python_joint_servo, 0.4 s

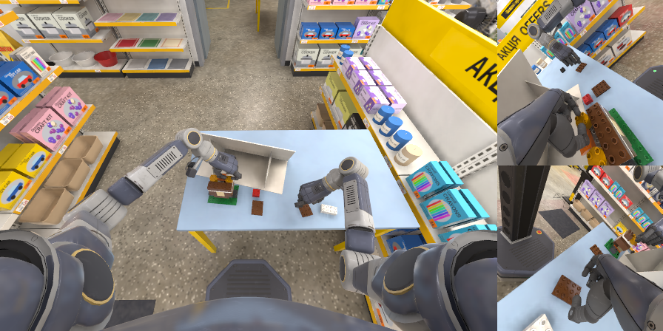R joints 46 20 -34 73 45 -106 -114, 385 -239 804, 1 0 -100, -25 97 0, 25, tips 17 19 107, 16 75 108, 6 43 74, -10 41 66, -22 39 60. L joints 38 50 -79 72 84 -72 -72, 468 79 875, 0 -1 -100, 12 99 -1, 8, tips 18 -31 107, 18 -62 108, 6 -45 64, -10 -43 57, -22 -41 51. Torso joints 663. Base. Head 0 56. Camera 105 0 1512, 56 0 -83, 0 -100 0
right.servo_j([0.805, 0.343, -0.600, 1.273, 0.781, -1.842, -1.985])
right.gripper.move(0.025)
right.move_thumb(0.017, 0.019, 0.107)
right.move_index(0.016, 0.075, 0.108)
right.move_middle(0.006, 0.043, 0.074)
right.move_ring(-0.010, 0.041, 0.066)
right.move_little(-0.022, 0.039, 0.060)
left.servo_j([0.658, 0.869, -1.383, 1.265, 1.464, -1.257, -1.253])
left.gripper.move(0.008)
left.move_thumb(0.018, -0.031, 0.107)
left.move_index(0.018, -0.062, 0.108)
left.move_middle(0.006, -0.045, 0.064)
left.move_ring(-0.010, -0.043, 0.057)
left.move_little(-0.022, -0.041, 0.051)
torso.move(0.663)
base.move(0.000, 0.000, 0.000)
head.move(0.001, 0.977)

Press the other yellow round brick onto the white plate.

right.servo_j([0.803, 0.346, -0.600, 1.270, 0.783, -1.841, -1.984])
right.gripper.move(0.024)
right.move_thumb(0.016, 0.019, 0.107)
right.move_little(-0.021, 0.039, 0.060)
left.servo_j([0.652, 0.860, -1.384, 1.243, 1.462, -1.250, -1.272])
left.gripper.move(0.000)
left.move_thumb(0.018, -0.038, 0.103)
left.move_index(0.020, -0.053, 0.103)
left.move_middle(0.006, -0.045, 0.063)
left.move_ring(-0.010, -0.043, 0.056)
